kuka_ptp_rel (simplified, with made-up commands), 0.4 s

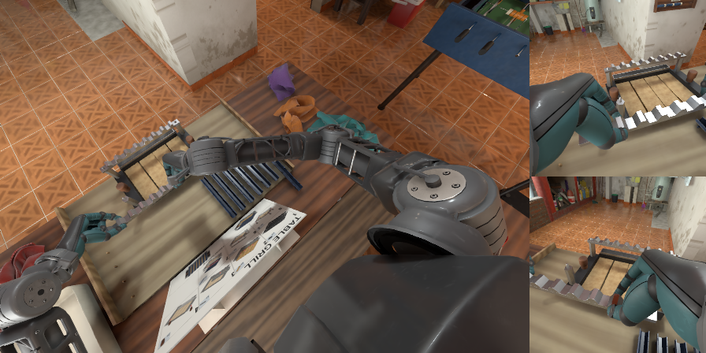R joints 38 31 -50 115 25 -72 78, 536 -23 1019, 7 48 -87, 99 -14 0, 5, tips 15 33 124, 16 61 125, 7 44 63, -10 42 56. L joints 22 32 -19 109 50 -71 32, 558 155 1017, -6 -49 -87, -99 13 0, 5, tips 15 -34 124, 15 -62 125, 7 -45 63, -10 -43 56. Torso joints 499. Base. Head -50 68. Camera 196 -44 1558, 24 -29 -93, -77 -64 0

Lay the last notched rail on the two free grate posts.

R: PTP_REL {A1 2.36, A2 4.28, A3 3.10, A4 -5.91, A5 8.41, A6 5.52, A7 -6.37}
R: GRIP(0.0)
L: PTP_REL {A1 8.21, A2 -7.43, A3 -5.66, A4 -9.03, A5 -4.92, A6 0.65, A7 1.35}
L: GRIP(0.0)
SET_torso({t1 1.0})
